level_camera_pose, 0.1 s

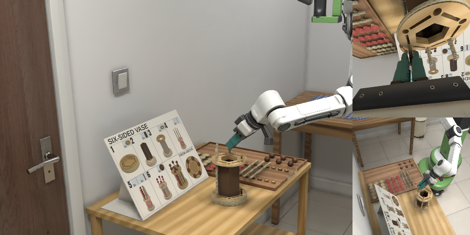R 177 582 1623, -55 75 38, -57 0 -82, 10. Base. Camera 774, -1 28 96, 100 3 0
R544645656445575538443500418010 B500500500

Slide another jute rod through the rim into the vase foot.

R544645656445575538443500418020
